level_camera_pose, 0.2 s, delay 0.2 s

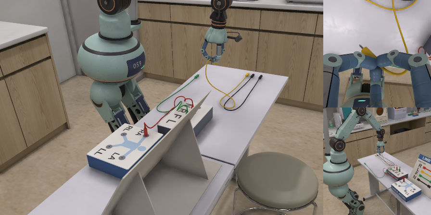R 187 523 1305, -12 99 2, -75 -8 -65, 2, tips 0 -9 130, 8 2 133, -9 2 133. Base. Camera 1417, -3 49 87, 100 6 0
R547631576488599502425492435002t500500500i500500500m500500500 B500500500

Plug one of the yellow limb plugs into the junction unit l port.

R531631556467593487424465445000t500503499i488496492m512497492
